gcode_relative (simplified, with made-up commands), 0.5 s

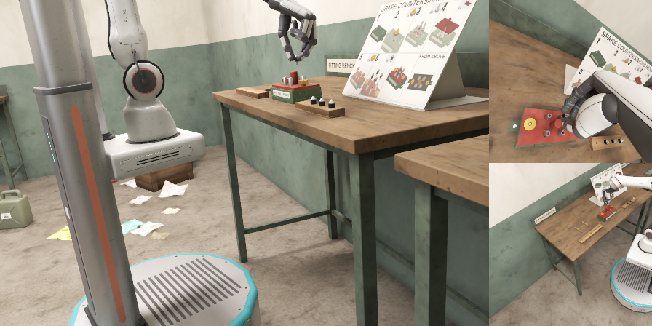R 524 -169 1003, -7 5 -100, 75 -66 -8, 5, tips 20 49 176, 34 76 178, 9 75 177, -15 61 80, -31 59 72. Base. Camera -375 -1227 1058, 50 82 -28, 83 -55 -11

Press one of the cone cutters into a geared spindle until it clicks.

G91 G1 X14.1 Y18.3 Z-20.1 A0.3 B0.6 C0.0 S0.0
